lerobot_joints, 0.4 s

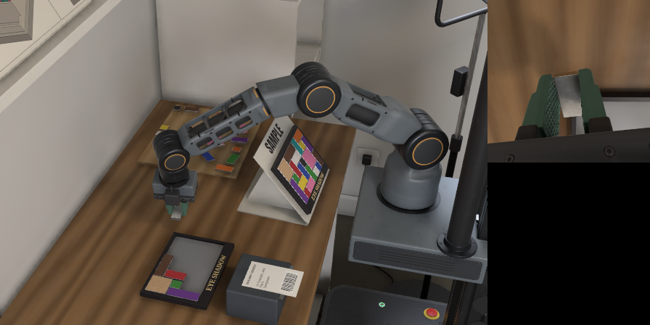R joints -27 52 64 -12 68 -65, 587 231 66, 3 -21 -98, -99 -13 -1, 22. Torso joints 415. Base. Camera 110 1479 1111, 20 -80 -57, -97 -25 1
{"j1.pos": -27.3, "j2.pos": 51.9, "j3.pos": 64.0, "j4.pos": -12.4, "j5.pos": 68.5, "j6.pos": -65.2, "grip.pos": 24, "t1.pos": 414.6, "forward.pos": 0.0, "left.pos": 0.0, "turn_left.pos": 0.0}

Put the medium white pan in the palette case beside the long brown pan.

{"j1.pos": -36.2, "j2.pos": 59.4, "j3.pos": 51.7, "j4.pos": -10.4, "j5.pos": 75.9, "j6.pos": -51.7, "grip.pos": 0, "t1.pos": 414.6, "forward.pos": 0.0, "left.pos": 0.0, "turn_left.pos": 0.0}
